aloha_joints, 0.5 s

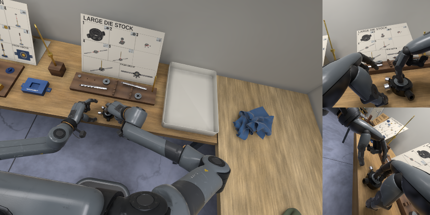R joints 35 54 -75 112 31 -28 23, 475 -33 37, 10 10 -99, 50 85 14, 60, tips 17 8 124, 27 85 125, 6 86 125, -13 40 67. L joints 9 46 -66 102 -58 -47 141, 483 70 46, 52 -42 -74, -86 -28 -43, 49, tips 17 0 123, 27 -87 125, 6 -44 75, -13 -40 66. Torso joints 747. Base. Camera 112 -178 882, 48 -8 -87, 15 -97 18
[0.159, 0.806, -1.158, 1.777, -1.020, -0.826, 2.457, 0.51, 0.017, 0.000, 0.123, 0.027, -0.087, 0.125, 0.006, -0.044, 0.075, -0.013, -0.040, 0.066, 0.616, 0.936, -1.313, 1.950, 0.533, -0.481, 0.396, 0.63, 0.017, 0.008, 0.124, 0.027, 0.085, 0.125, 0.006, 0.086, 0.125, -0.013, 0.040, 0.067, 0.747, 0.000, 0.000, 0.000]

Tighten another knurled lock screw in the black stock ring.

[0.332, 0.846, -1.287, 1.890, -0.819, -1.022, 1.697, 0.73, 0.017, 0.013, 0.121, 0.029, -0.104, 0.124, 0.006, -0.044, 0.074, -0.013, -0.040, 0.066, 0.633, 0.916, -1.334, 1.924, 0.554, -0.501, 0.388, 0.66, 0.017, 0.008, 0.124, 0.027, 0.084, 0.124, 0.006, 0.092, 0.126, -0.013, 0.040, 0.067, 0.746, 0.000, 0.000, 0.000]
